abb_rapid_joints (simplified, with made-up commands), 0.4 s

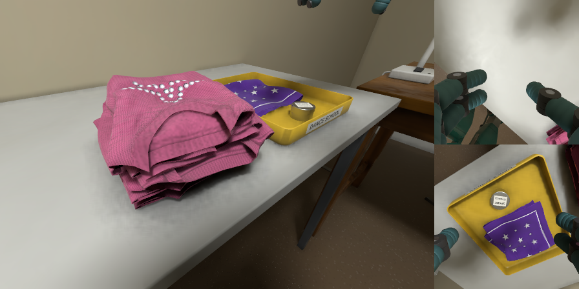R joints 96 129 -66 138 110 -77 -30, 318 -389 199, 16 0 -99, 43 90 7, 99, tips 0 -59 145, 12 57 147, -12 58 147. L joints 104 87 -60 131 -74 93 26, 386 233 207, 10 0 -100, 71 -70 7, 40, tips 0 29 146, 12 -28 147, -12 -28 147. Torso joints 423. Base. Head -37 34. Camera 172 -53 173, 66 -50 -57, -60 -80 0
T_ROB_R: MoveAbsJ [96.0,128.9,-65.7,138.0,109.7,-76.6,-29.9], v10, fine, tool0;
T_ROB_R: g_MoveTo 99.2;
T_ROB_R: Set_thumb [0.0,-58.7,145.3];
T_ROB_R: Set_index [11.5,57.5,146.6];
T_ROB_R: Set_middle [-11.5,57.7,146.7];
T_ROB_L: MoveAbsJ [104.5,87.2,-60.0,131.0,-74.4,92.8,25.8], v10, fine, tool0;
T_ROB_L: g_MoveTo 40.0;
T_ROB_L: Set_thumb [0.0,29.1,145.8];
T_ROB_L: Set_index [11.5,-28.0,146.7];
T_ROB_L: Set_middle [-11.5,-27.9,146.6];
Set_torso [422.9];
Set_base [0.0,0.0,0.0];
Set_head [-37.1,34.4];

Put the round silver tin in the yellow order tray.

Stop;
